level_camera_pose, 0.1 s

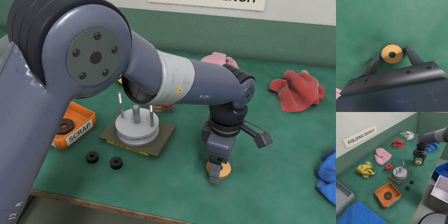R 118 544 456, 0 100 0, -39 0 -92, 76. Camera 559, 0 64 77, 100 0 0
R529636364500600500461500408076

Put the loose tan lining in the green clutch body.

R530636364500600500461500408036
